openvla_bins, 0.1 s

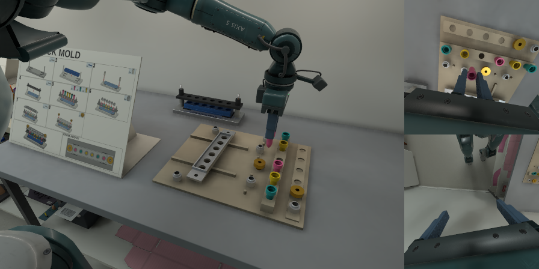R 61 6 -135, 0 84 54, 8 -54 84, 110. L 174 -9 622, 1 84 54, -40 50 -77, 21. Base. Camera 425, 0 -84 -54

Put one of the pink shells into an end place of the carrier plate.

128 128 128 128 128 128 255 117 118 139 128 128 128 35 128 128 128
